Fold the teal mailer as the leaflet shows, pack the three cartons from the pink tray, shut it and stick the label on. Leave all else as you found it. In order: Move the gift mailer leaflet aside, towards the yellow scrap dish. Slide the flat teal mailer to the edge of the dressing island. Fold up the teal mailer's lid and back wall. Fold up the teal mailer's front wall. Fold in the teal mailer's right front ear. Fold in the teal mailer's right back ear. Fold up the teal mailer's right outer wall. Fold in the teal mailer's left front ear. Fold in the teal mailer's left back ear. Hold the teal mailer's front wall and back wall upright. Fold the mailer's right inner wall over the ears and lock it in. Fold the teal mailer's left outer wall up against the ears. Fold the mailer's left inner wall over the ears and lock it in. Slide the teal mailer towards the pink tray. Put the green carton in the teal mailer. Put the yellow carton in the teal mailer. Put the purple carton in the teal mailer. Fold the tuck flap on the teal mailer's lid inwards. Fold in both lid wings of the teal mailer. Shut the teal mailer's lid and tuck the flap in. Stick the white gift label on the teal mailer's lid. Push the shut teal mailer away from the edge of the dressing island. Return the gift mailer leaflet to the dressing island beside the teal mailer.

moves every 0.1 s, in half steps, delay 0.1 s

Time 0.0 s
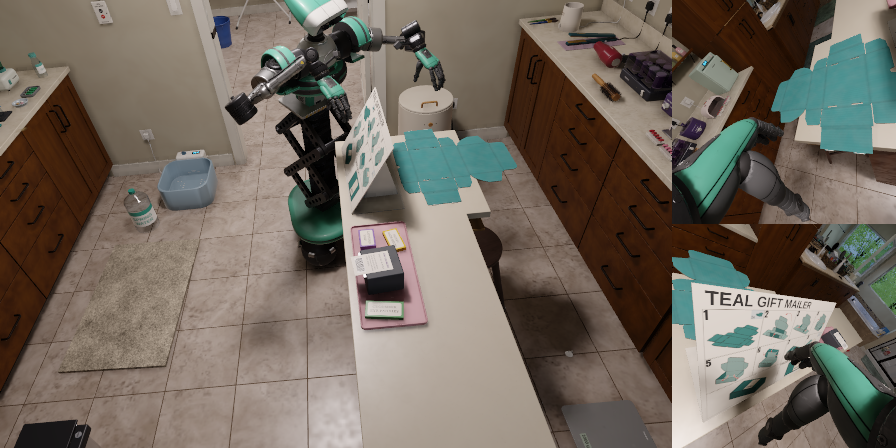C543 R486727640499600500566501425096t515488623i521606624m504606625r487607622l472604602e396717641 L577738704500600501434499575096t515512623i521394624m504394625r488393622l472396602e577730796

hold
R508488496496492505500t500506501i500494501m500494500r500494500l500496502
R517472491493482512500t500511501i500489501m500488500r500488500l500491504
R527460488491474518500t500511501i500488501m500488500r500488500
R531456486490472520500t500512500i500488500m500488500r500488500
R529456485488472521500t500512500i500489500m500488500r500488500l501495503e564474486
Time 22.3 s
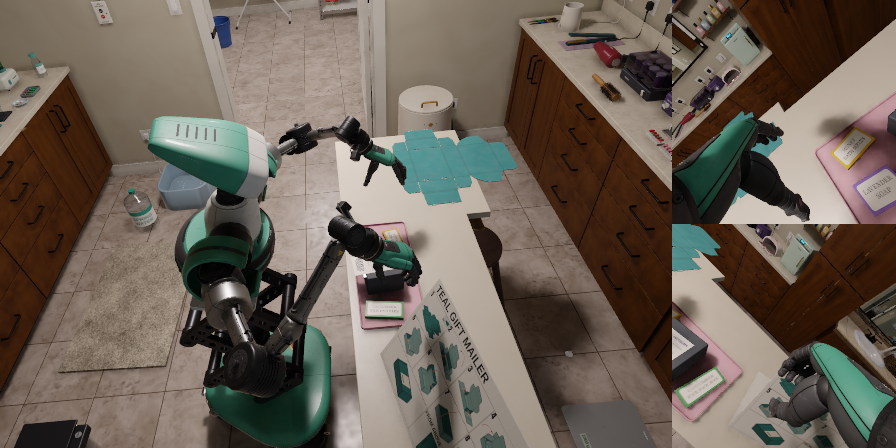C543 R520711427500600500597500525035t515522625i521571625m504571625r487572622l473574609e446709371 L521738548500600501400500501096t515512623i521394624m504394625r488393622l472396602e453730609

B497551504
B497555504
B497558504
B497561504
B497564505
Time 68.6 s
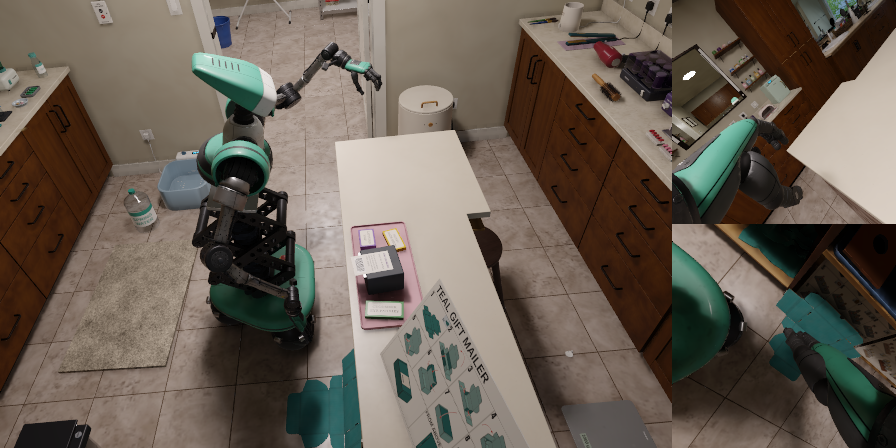C543 R420900517433574496574568503029t556604574i527643597m504654602r483645597l460623585e379785513 L518732687537591482419542541062t514492624i524414625m506415625r490460566l479461560e430758735

R502542501e506538495 Le536530500
R500542500e505538496 Le536530500
R500542500e505538496 L498500499e537528498
R498540499e505536496 Le537528498
R498538499e505534494 Le538526497
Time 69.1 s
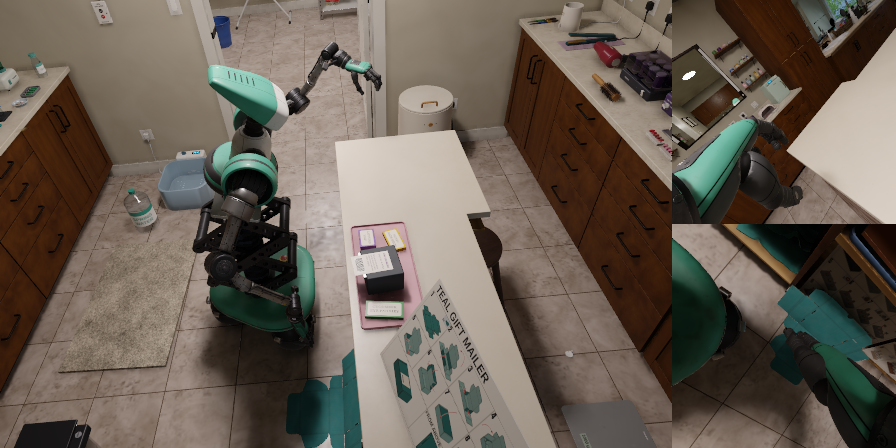C543 R420911517433574496574567504029t556604574i527643597m504654602r483645597l460623585e381795512 L518732687537591482419542541062t514492624i524414625m506415625r490460566l479461560e439765735

R500536500e505534494 Le539526495
R500536500e505534494 Le539526495
R502534501e505532494 L500502500e539524495
R500532500e505528494 L500502500e535522494
R500528500e505526496 Le531518493
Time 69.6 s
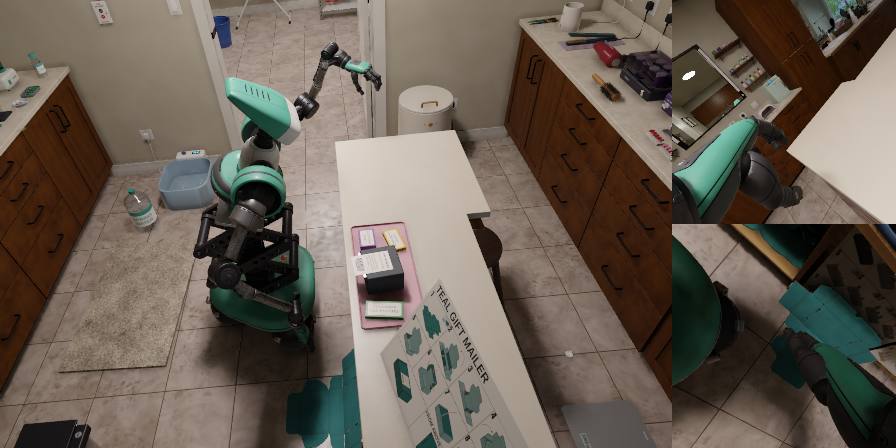C543 R420919518433574496574567504029t556604574i527643597m504654602r483645597l460623585e382803510 L518732687537591482419542541062t514492624i524414625m506415625r490460566l479461560e449771734

R500526500e504522498 Le526514495
R498526499e504522498 Le524514496
R500524500e504520498 Le521514496
R500520500e504516498 L501502498e519510495
R498518499e504514498 Le515510497
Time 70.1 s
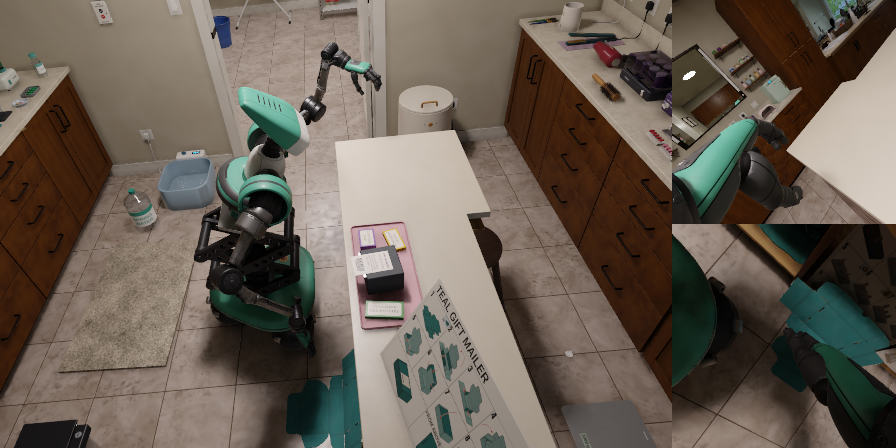C543 R421925518433574496574567504029t556604574i527643597m504654602r483645597l460623585e383808510 L518732687538591482419542541062t514492624i524414625m506415625r490460566l479461560e456774732

R500516500e503514500
R502514501501500498500e503512500
R500510500e500508500 L500502500
R500508500e500506500
Re503506500 L500504500
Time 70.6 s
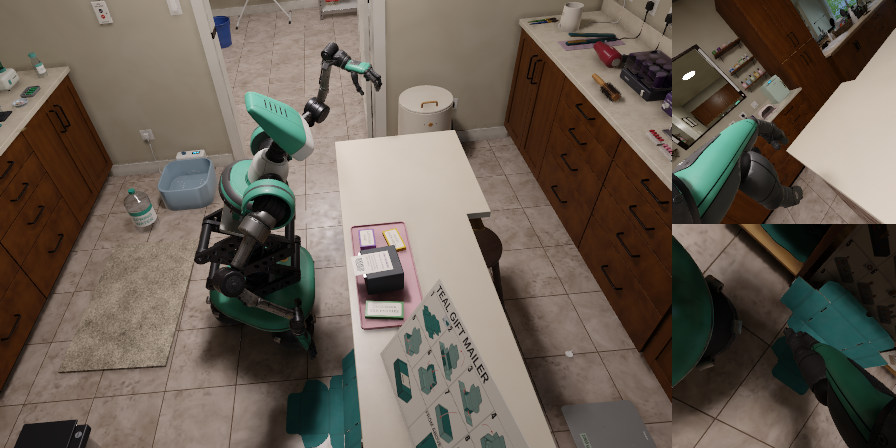C543 R421929518433574497574567504029t556604574i527643597m504654602r483645597l460623585e383811509 L518732687537591482419542541062t514492624i524414625m506415625r490460566l479461560e458775731

L500502500
hold
hold
hold
hold
Rt507495503i499497504m500499501
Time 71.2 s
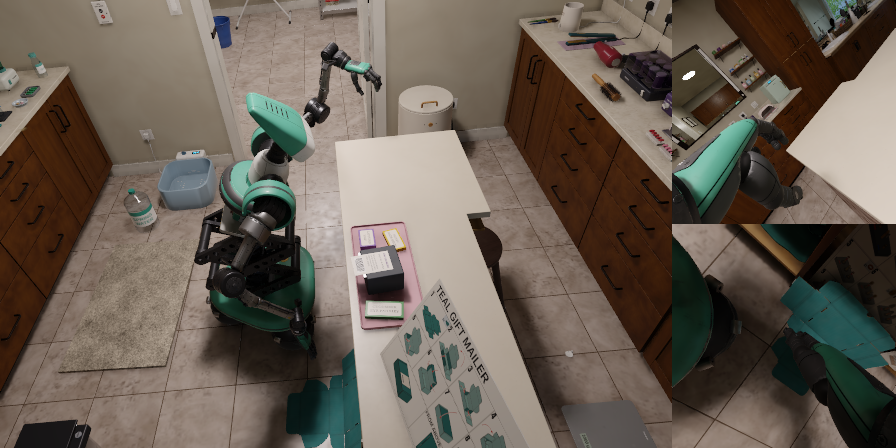C543 R421929518433574497574567504029t556604574i527643597m504654602r483645597l460623585e384811509 L518733687537591482419542541062t514492624i524414625m506415625r490460566l479461560e458775731

Rt522473517i498488513m500490509r500496504l501500501
Rt518443535i496478519m500473518r502487512l503496506
Rt489417546i496471521m499466519r504472520l507489512
Rt443409534i497479513m499469513r504471518l509487513
Rt447438517i498483508m500481506r502483509l508487511
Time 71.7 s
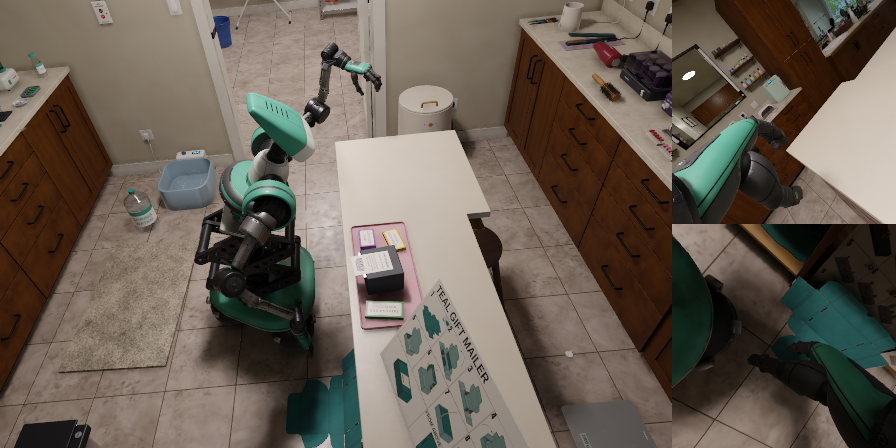C543 R421929518433574496574567504079t556523623i522615620m504619623r486620617l467613596e384811509 L518733687537591482419542541062t514492624i524414625m506415625r490460566l479461560e458775731

Rt461466501m500488502r501487505l505492506
Rt487487497l503495503
Rt493494498
Rl501500500 B503493500
Rm500499500 B510480500
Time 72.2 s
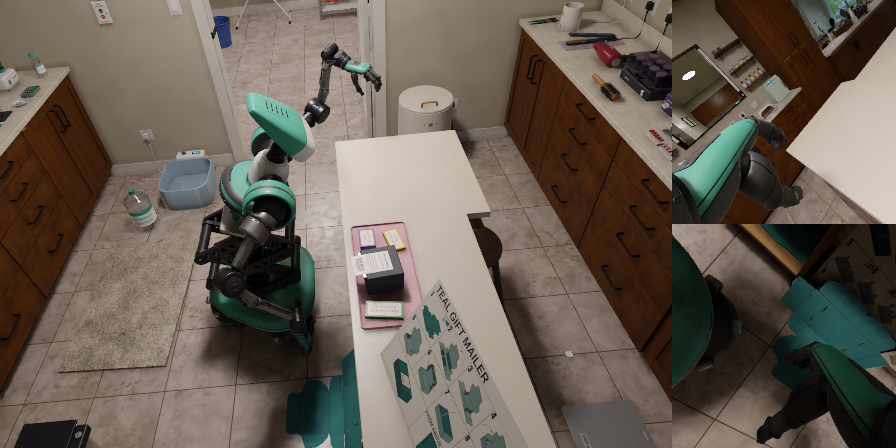C543 R421929517433574496574567504096t516488623i521602626m504607625r487607622l473602603e384811509 L518733687538591482419542541062t514492624i524414625m506415625r490460566l479461560e459776731

B517467500
B520460500
B519461500
R500498500 B514471500
B507486500
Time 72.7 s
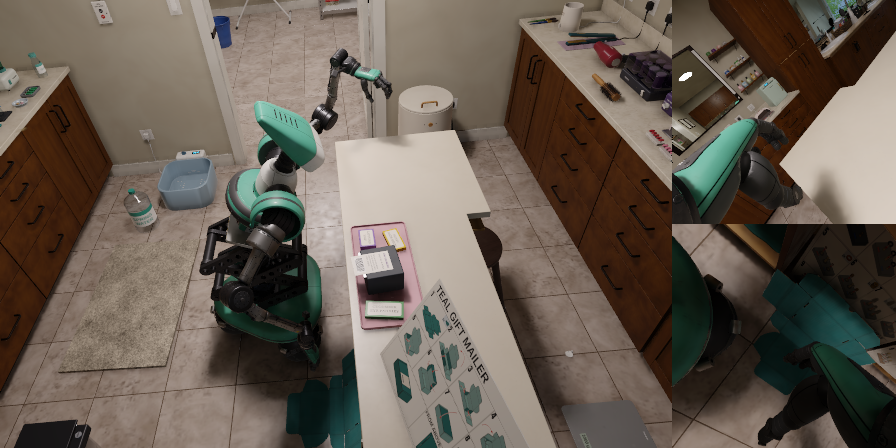C543 R431930500433574497574567504096t515488623i521602626m504606625r487607622l472603603e394811492 L529733668537591482419541542062t514492624i524414625m506415625r490460566l479461560e469776714

L495500509497500500500
hold
hold
hold
hold
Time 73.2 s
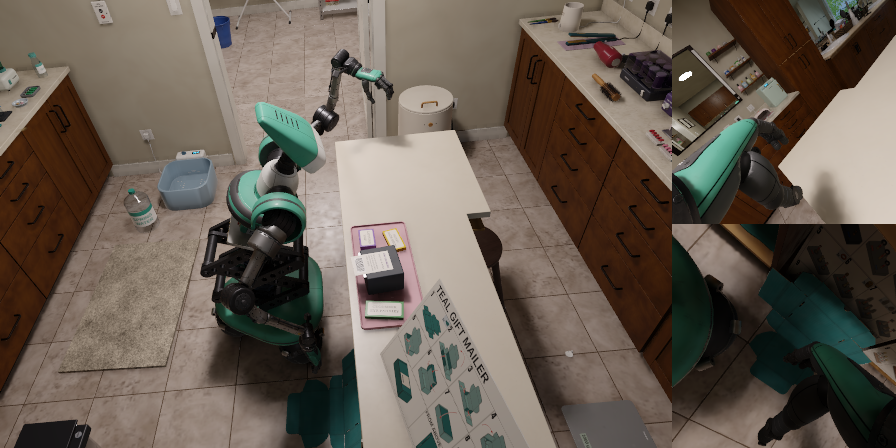C543 R432929499433574497574567504096t515488623i521602626m504606625r487607622l472603603e394811491 L529733668537591481419542541062t514492624i524414625m506415625r490460566l479461560e469776713

hold
hold
hold
hold
R527510491499500489500
R555522482498500476500
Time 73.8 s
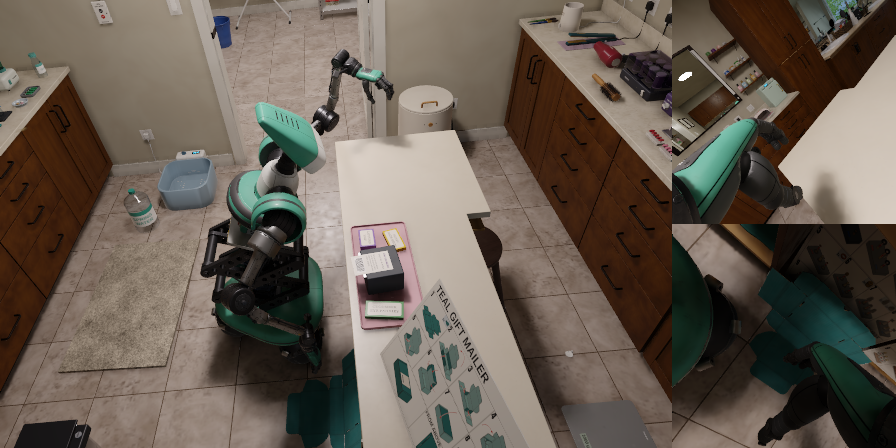C543 R433930498435576496576565504096t515488623i521602626m504606625r487607622l472603603e394811491 L529733669537591481419542541062t514492624i524414625m506415625r490460566l479461560e469776713

R568528477498500470500
R567528476496498469500
R566528478495498471500
R566528478495500471500
R567528479496500469500
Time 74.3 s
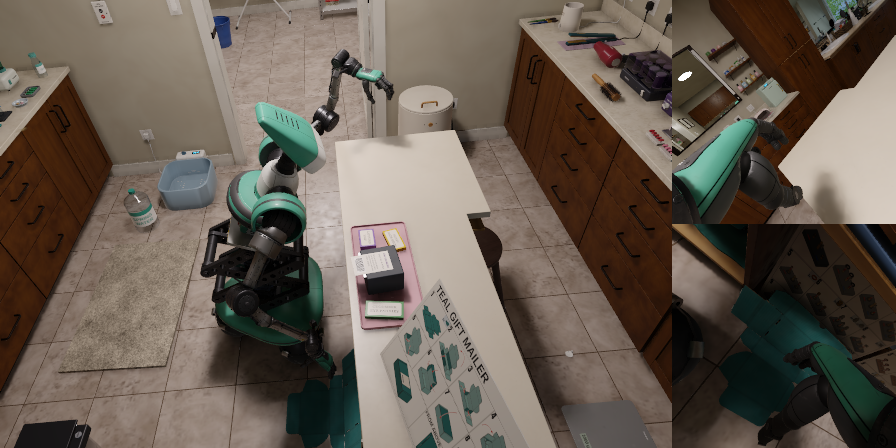C543 R452938492457590493590543503096t515488623i521602626m504606625r487607622l472603603e398819494 L529733669537591481419542541062t514492624i524414625m506415625r490460566l479461560e469776713

R567528479496500469500
R567528479498498470500
R562528479496498472500
R541516484498500480500
R515506494
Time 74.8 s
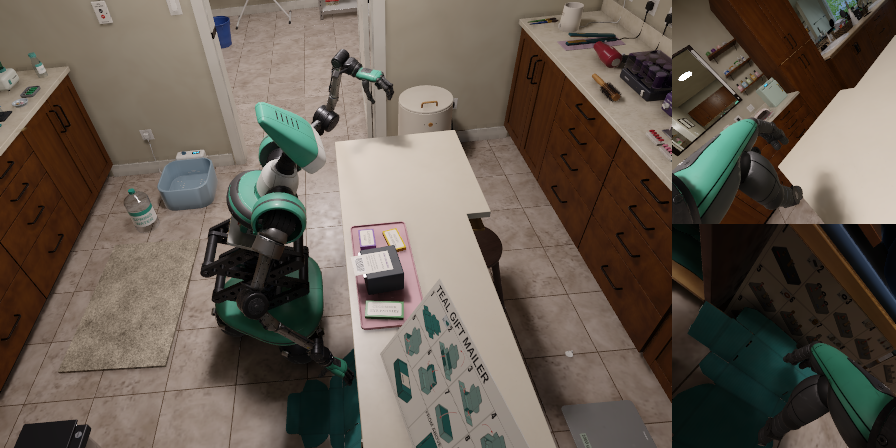C543 R468945487479597491598521503096t515488623i521602626m504606625r487607622l472603603e405826496 L529733669537591481419542541062t514492624i524414625m506415625r490460566l479461560e469776713

hold
hold
R528514504
R556526506
R568526504
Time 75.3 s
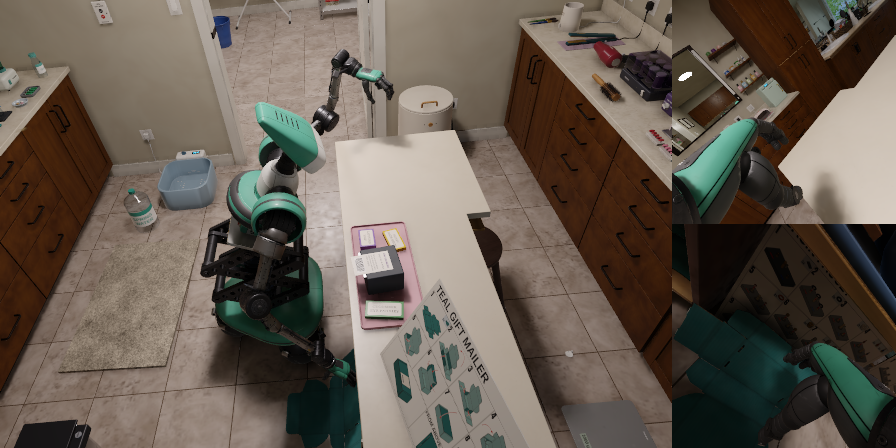C543 R472947487480598491598520502096t515488623i521602626m504606625r487607622l472603603e410829497 L528733669537591481419542541062t514492624i524414625m506415625r490460566l479461560e469776713

R556520503
R542516502
R529516502
R514510501
hold
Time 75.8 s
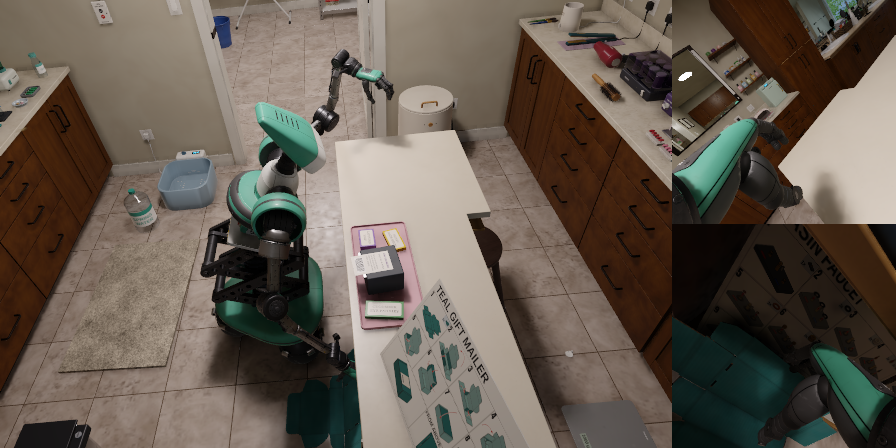C543 R484952488480598491598521502096t515488623i521602626m504606625r487607622l472603603e421833499 L529733669537591481419542541062t514492624i524414625m506415625r490460566l479461560e469776713

hold
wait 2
R500500500
R500504500
R500510503
R500512503
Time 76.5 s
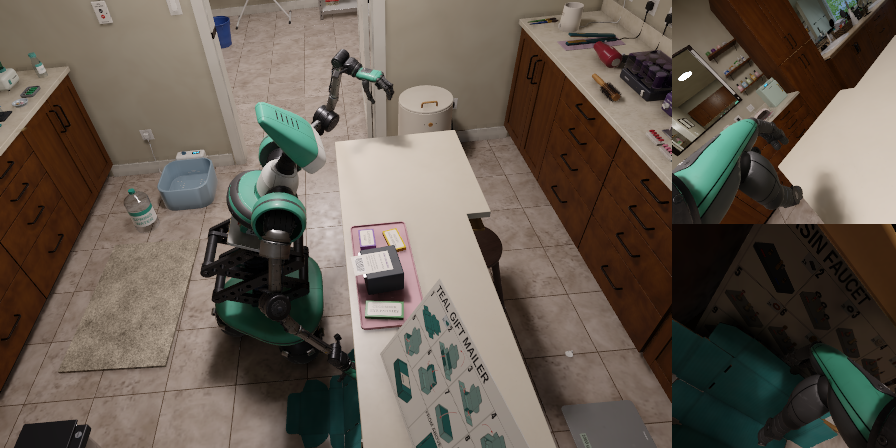C543 R484954488480598491598521502096t515488623i521602626m504606625r487607622l472603603e421834500 L529733669537591481419542541062t514492624i524414625m506415625r490460566l479461560e469776713

R500512500
R501510498
R500512500
R499512502
R500512500i500505498
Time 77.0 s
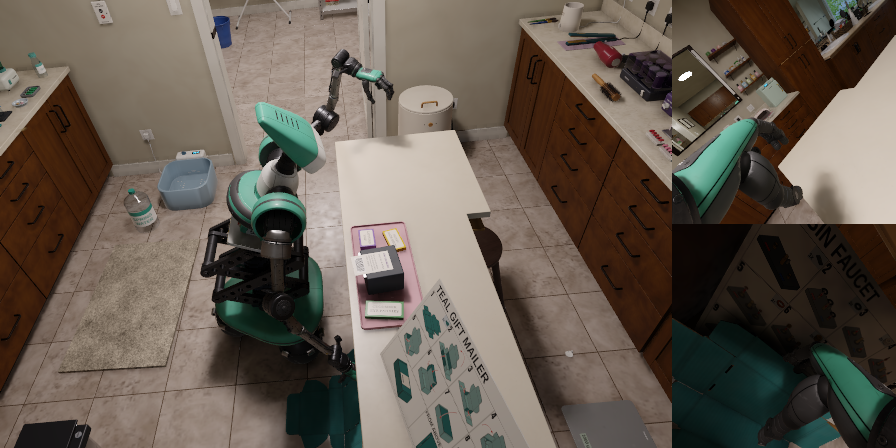C543 R484957488480598491598520502096t515488623i521602625m504606625r487607622l472603603e425835500 L529733669537591481419542541062t514492624i524414625m506415625r490460566l479461560e469776713

R498510499
hold
R498502499i500504499
hold
hold
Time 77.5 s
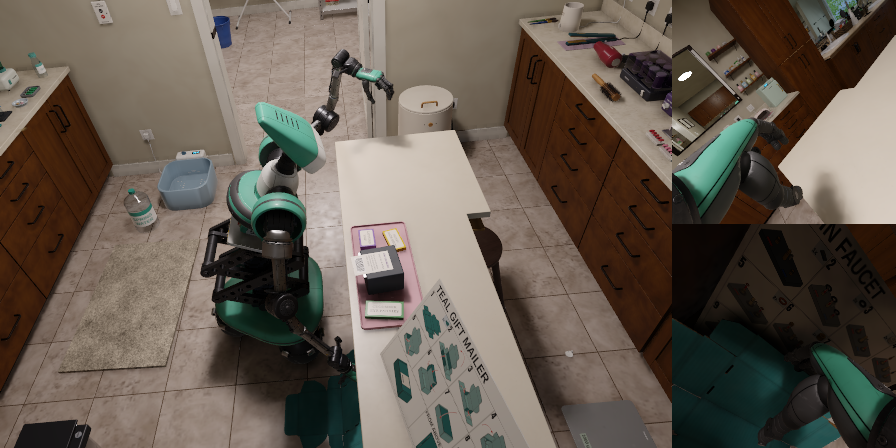C543 R484958488480598491598520502096t515488623i521605624m504607625r487607622l472603603e427835500 L529733669537591481419542541062t514492624i524414625m506415625r490460566l479461560e469776713

R502490501
R504478501m500498501
R507472501m500499500
R508476499
R506484499m500501500
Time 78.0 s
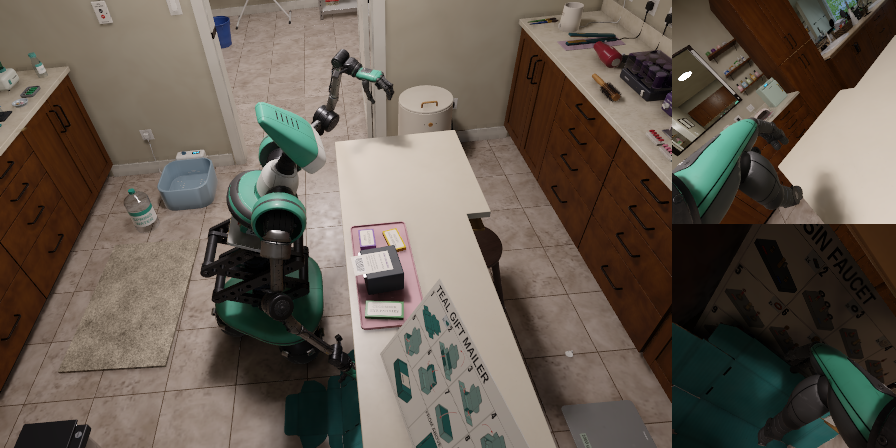C543 R485953488480598491598520502096t515488623i521606624m504606625r487607622l472603603e422834500 L529733669537591481419542541062t514492624i524414625m506415625r490460566l479461560e469776713

Rm500501500
hold
hold
R502502501
R503506502501500498500
R506508502501500496500
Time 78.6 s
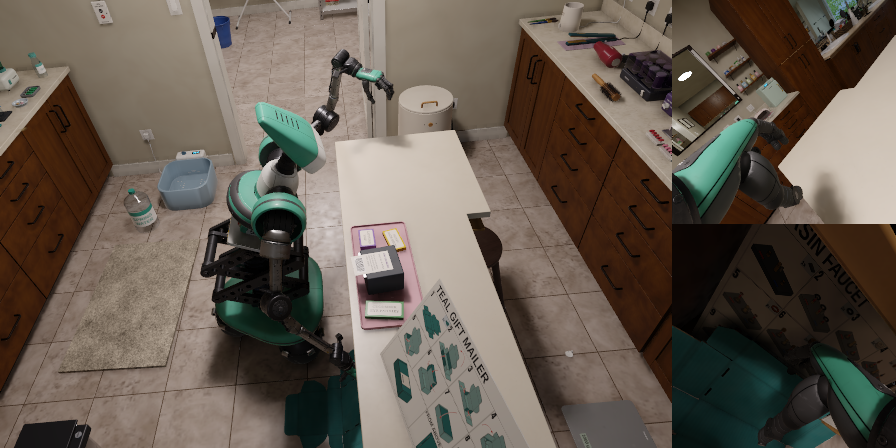C543 R485953488480598491598520502096t515488623i521606624m504606625r487607622l472603603e423834500 L529733669537591481419542541062t514492624i524414625m506415625r490460566l479461560e469776713

R507508498
R506508499501500496500
R506510499
R503510500
R502510501
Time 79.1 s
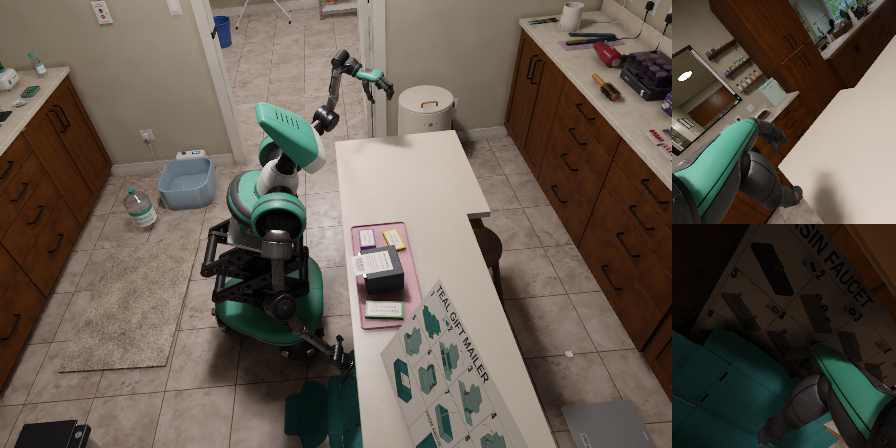C543 R487956488483598492598517503096t515488623i521606624m504606625r487607622l472603603e427834500 L529733669537591481419542541062t514492624i524414625m506415625r490460566l479461560e469776713

R499512502
R502512501
R500512500
R502510501
R499512502
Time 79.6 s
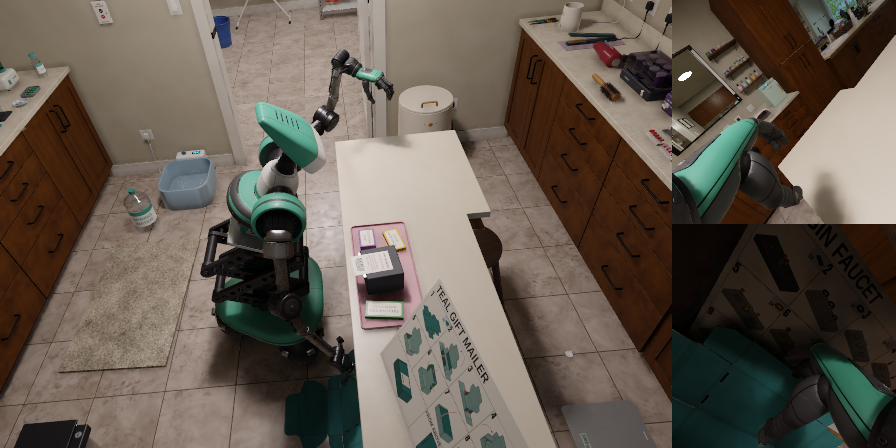C543 R487959488483598492598517502096t515488623i521606624m504606625r487607622l472603603e432835500 L529733669537591481419542541062t514492624i524414625m506415625r490460566l479461560e469776713

R498512503
R499512504e539492495
R498510499e543490493
Re529492495
R498502496
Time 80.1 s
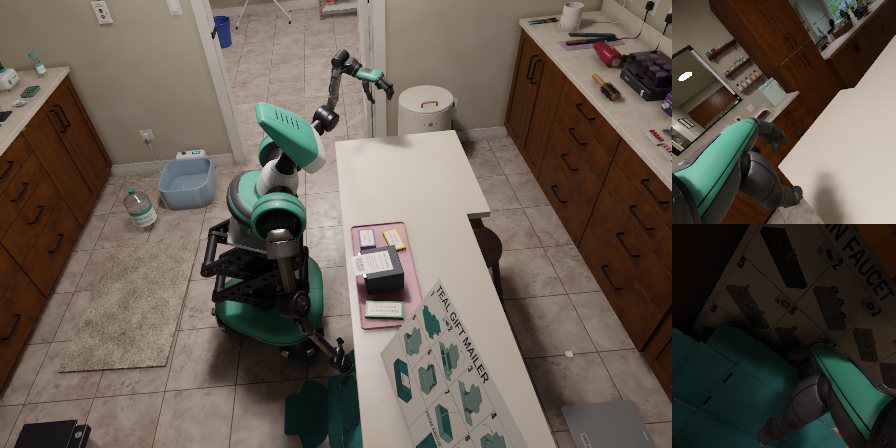C543 R487962488483598491598517502096t515488623i521606624m504606625r487607622l472603603e440833499 L529733669537591481419542541062t514492624i524414625m506415625r490460566l479461560e469776713

hold
R500498500
hold
hold
B499500500
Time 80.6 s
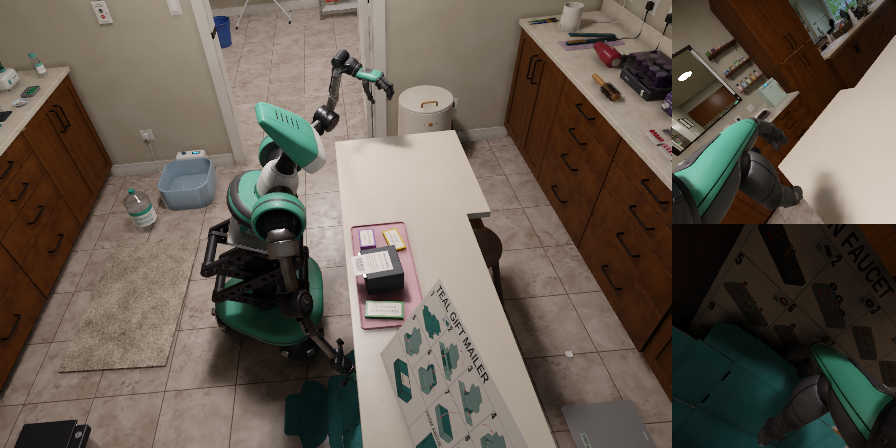C543 R487961488483598492598517502096t515488623i521606624m504606625r487607622l472603603e440833499 L529733669537591481419542541062t514492624i524414625m506415625r490460566l479461560e469776713

B491500500
B476500500
Ri500499500 B460500500
B450500500
B447500500
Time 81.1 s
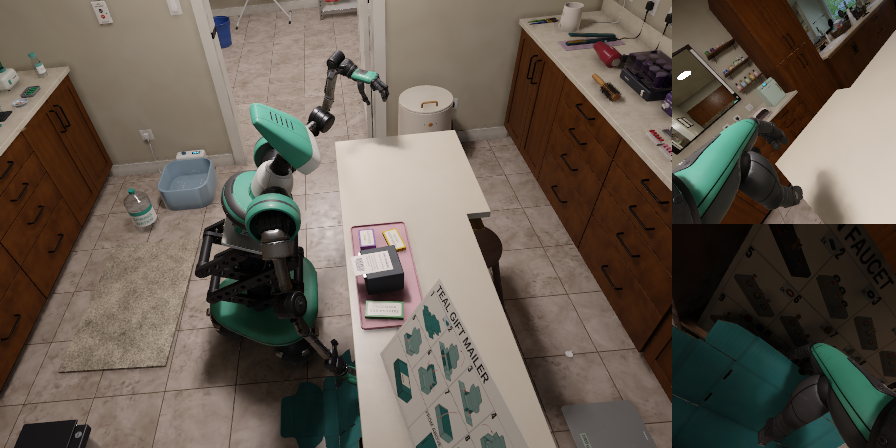C543 R475962487483598492598518502096t515488623i521606624m504606625r487607622l472603603e426833498 L517733668537591481419541541062t514492624i524414625m506415625r490460566l479461560e455775712

B452500500
B463500500
B479500500
hold
hold
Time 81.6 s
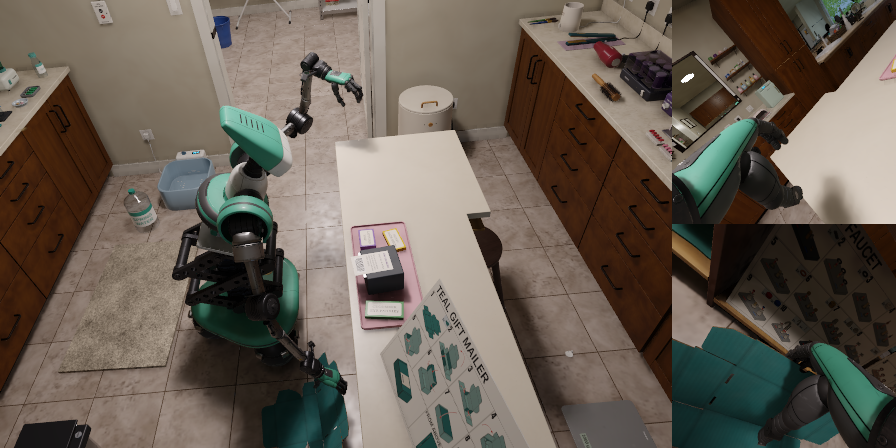C543 R457961486483598492599517502096t515488623i521606624m504606625r487607622l472603603e410833497 L498732667538591481419542541062t514492624i524414625m506415625r490460566l479461560e439776711

hold
hold
R500498500498500499500
hold
hold
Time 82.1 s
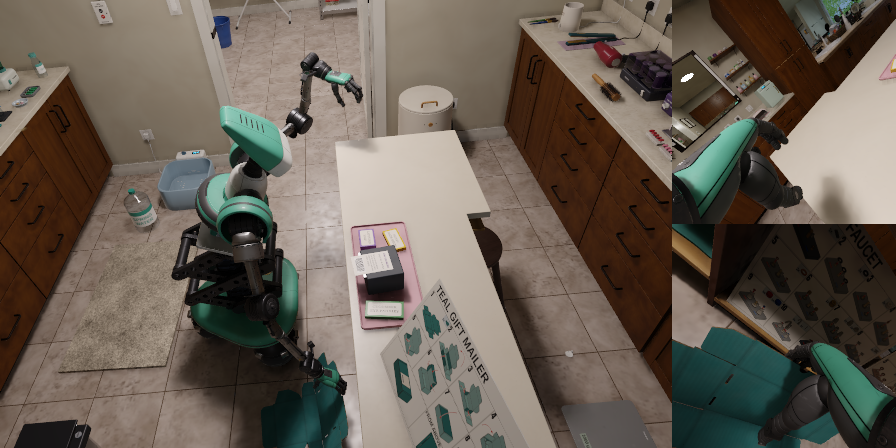C543 R457961486483598491599517502096t515488623i521606624m504606625r487607622l472603603e409833498 L498733667537591481419542541062t514492624i524414625m506415625r490460566l479461560e439776711

hold
hold
R509502515499496502500t500503501i500492502m500497500r500497500l500497502e482514516
R509504512495494504500t500505501i500490501m500495500r500495500l500496502e463528532
R502504504491494505500i500491501m500495500r500495500l500496502e462530536
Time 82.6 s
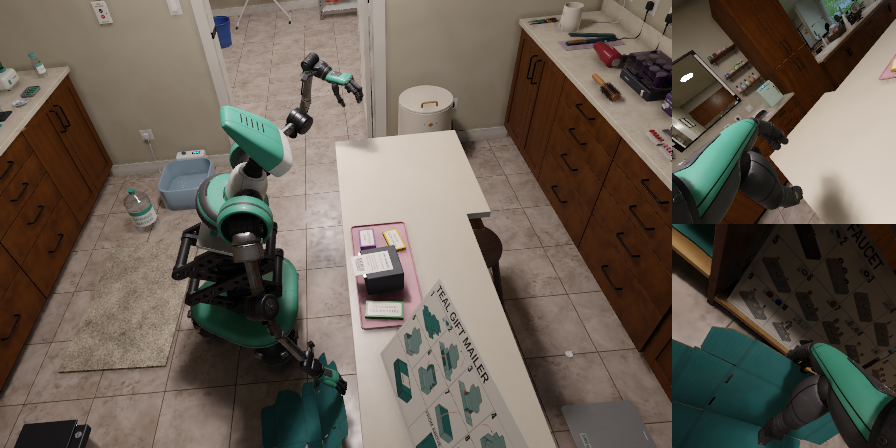C543 R458962489483598490598518504096t516489623i521601625m504605625r487605622l472601604e406836501 L499733667537591481419542541062t514492624i524414625m506415625r490460566l479461560e439776711

R500502497488494506500t499505501i500495500m500495500r500495500l500496502
R508504506485492506500t499506500i500494500m500495500r500495500l500495502
R509508512483488509500t500506500i500494500m500495500r500495500l500495502
R512508514480486510500i500495500m500495500r500495500
R513508515479486511500t500505500i500494500m500495500r500495500l500496501
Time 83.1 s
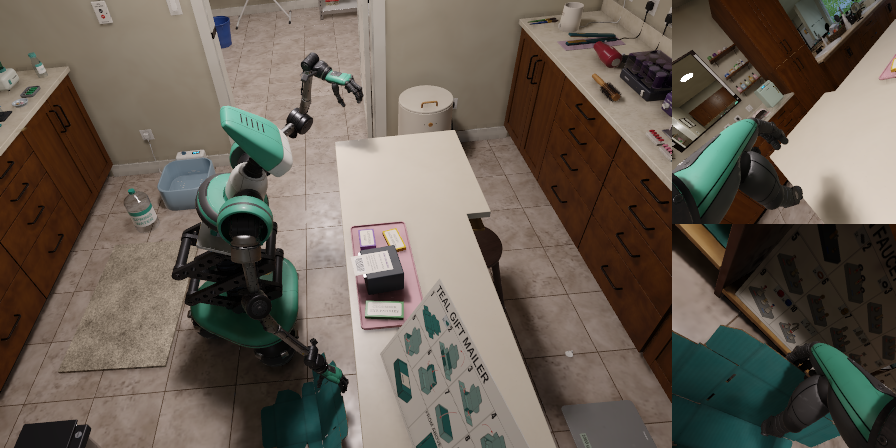C543 R459963489477595477596525509080t515498624i521590625m504597625r487597622l473592608e402842511 L499733667537591481419542541062t514492624i524414625m506415625r490460566l479461560e439776711

R513508515479486511500t500506500i500494500m500495500r500495500l500492501
R515508517479486511500i500495500m500495500r500495500
R514510518479486511500t500505500i500495500m500495500r500495500l500494500
R514510518480484512500t500505500i500495500m500495500r500495500l500495500
R510506513485488509500t500505500i500495500m500495500r500495500l500495500
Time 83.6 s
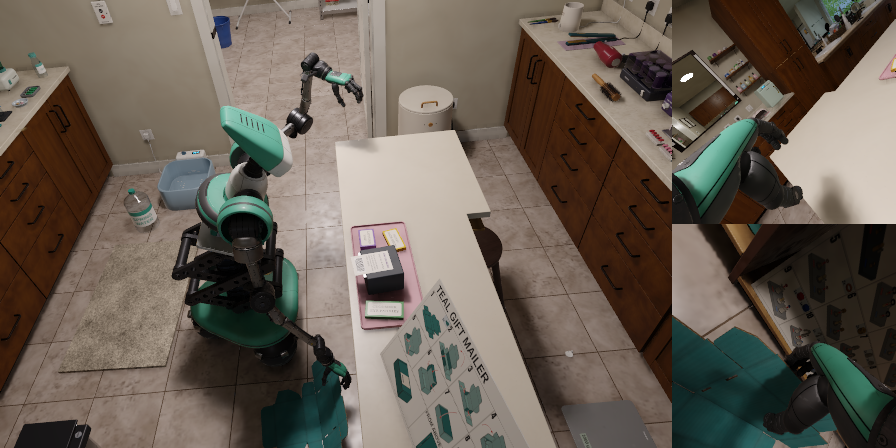C543 R462965493472586457592537515065t515505624i521582625m504589625r487589622l473583609e408846522 L499733667537591481419542541062t514492624i524414625m506415625r490460566l479461560e439776711

Rt500505500i500495500m500495500r500495500l500495500
Rt500505500i500495500m500495500r500495500l500495500
Rt500505500i500495500m500495500r500495500l500495500
Rt500505500i500495500m500495500r500495500l500495500
Rt500504500i500495500m500495500r500495500l500495500
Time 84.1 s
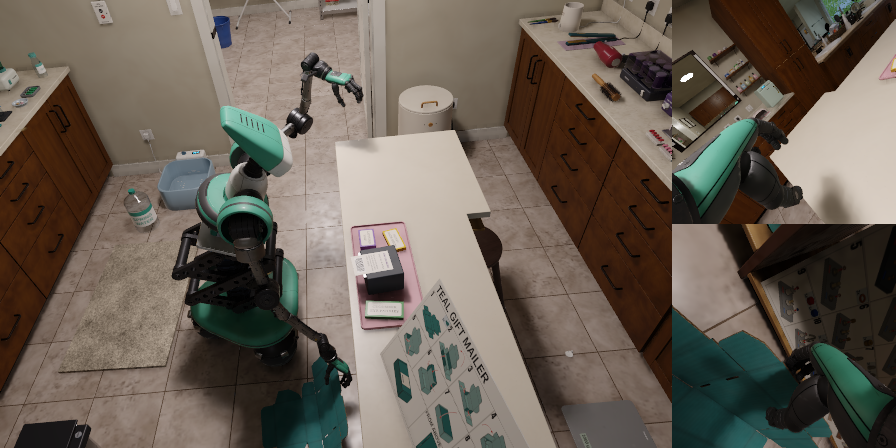C543 R463966494471583452590541517050t515513624i521574625m504581625r487581622l473575609e409846523 L499733667537591481419542541062t514492624i524414625m506415625r490460566l479461560e439776711

Rt500504500i500496500m500495500r500495500l500495500
Rt500504500i500495500m500495500r500495500l500495500
Rt500504500i500495500m500495500r500495500l500495500
Rt500505500i500495500m500495500r500495500l500495500
Rt500505500i500495500m500495500r500495500l500495500
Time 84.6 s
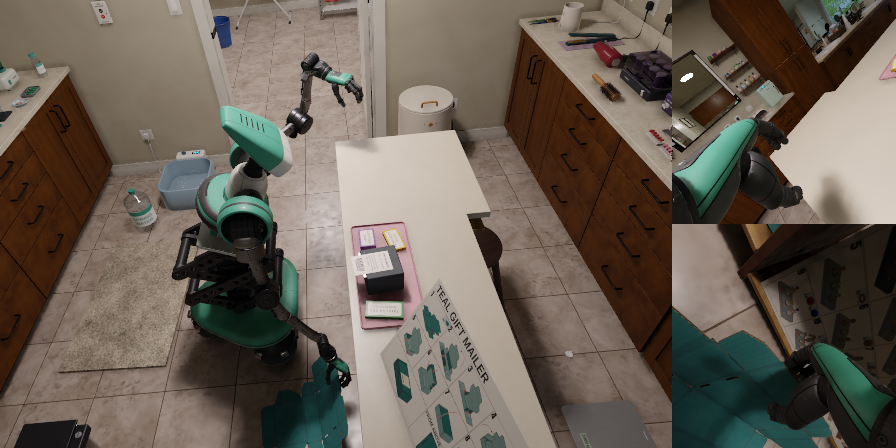C543 R463966494471583452590540517035t515519624i521566625m504573625r487573622l473566609e409846523 L499733667537591481419542541062t514492624i524414625m506415625r490460566l479461560e439776711

Rt500505500i500495500m500495500r500495500l500495500
Rt500505500i500495500m500495500r500495500l500495500
Rt500505500i500495500m500495500r500495500l500495500
Rt500505500i500495500m500495500r500495500l500495500
Rt500505500i500495500m500495500r500495500l500495500
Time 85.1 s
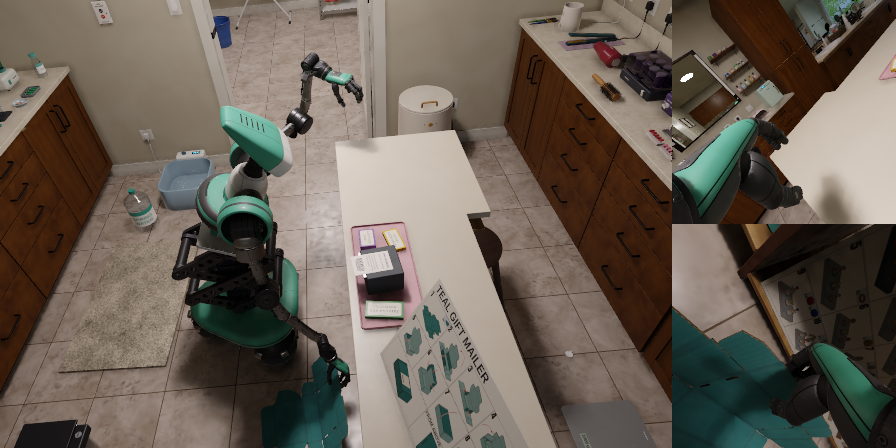C543 R463966494471583452590540517022t515526624i521559625m504566625r487566622l472559609e409846523 L499733667537591481419542541062t514492624i524414625m506415625r490460566l479461560e439776711

Rt500505500i500495500m500495500r500495500l500495500
Rt500505500i500495500m500495500r500495500l500496500
Rt500505500i500494500m500495500r500495500
Rt499505500m500495500r500495500
Rt499505500m500495500r500495500
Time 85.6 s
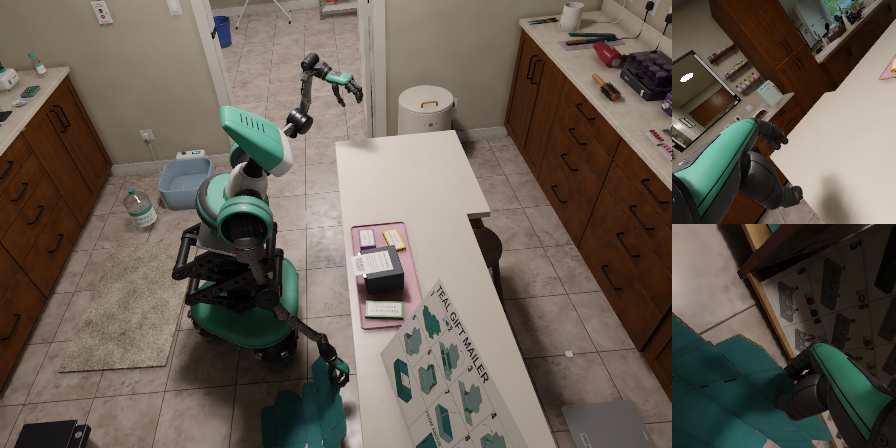C543 R463966494471583452590540517007t516533624i521552626m504558625r487558622l472553609e409846523 L499733667537591481419542541062t514492624i524414625m506415625r490460566l479461560e439776711

Rt500505500m500495500r500495500
Rt500501500m500495500r500495500
Rt501511496i500492497m500498498r500493500l500496500
Rt503524490i499484494m500496497r501496498
Rt505537481i498479490m500493495r501494497
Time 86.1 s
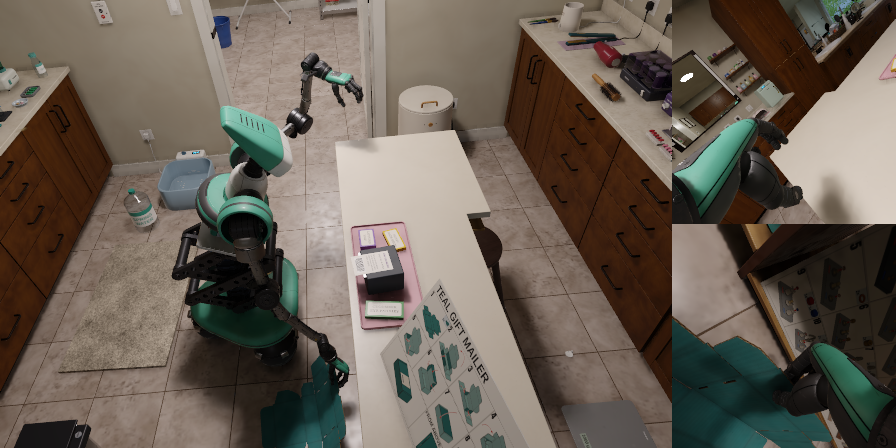C543 R463966494471583452590541517000t515537624i521549625m504552624r487552623l472550609e409846523 L499733667537591481419542541062t514492624i524414625m506415625r490460566l479461560e439776711

Rt505537480r501493497
Rt505536481i499478489m501493496r501494497
hold
R498488496499500502500r502493497
R496472489498500506500r501494497
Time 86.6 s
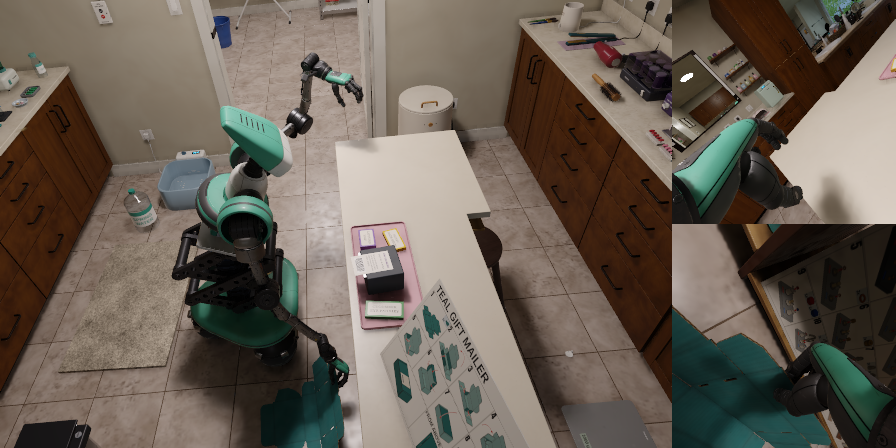C543 R463966494471583452590541517000t515538624i521550625m505551624r487552622l472549609e408846522 L499733667537591481419542541062t514492624i524414625m506415625r490460566l479461560e439776711

R493460487498500509500
R494456488498500509500
R490446480497500510500i498477488m500494497r501496498
R487434472496500515500
R481428460497496513500
